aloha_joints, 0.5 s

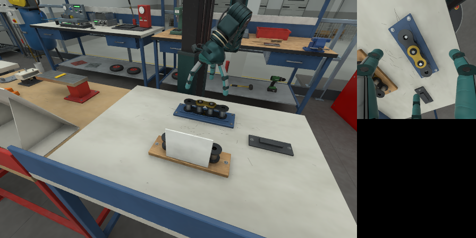R joints 74 7 118 -36 -102 -131, 112 -348 159, 0 0 -100, 74 67 0, 148, tips 0 -85 152, 72 42 153, -72 42 153. Torso joints 828. Base. Camera 313 -929 441, -40 69 -61, 86 51 2
[1.296, 0.120, 2.063, -0.628, -1.774, -2.293, 1.00, 0.000, -0.085, 0.152, 0.072, 0.042, 0.153, -0.072, 0.042, 0.153, 0.828, 0.000, 0.000, 0.000]

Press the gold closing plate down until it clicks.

[1.296, 0.123, 2.066, -0.628, -1.781, -2.298, 1.00, 0.000, -0.084, 0.153, 0.073, 0.042, 0.153, -0.073, 0.042, 0.153, 0.829, 0.000, 0.000, 0.000]
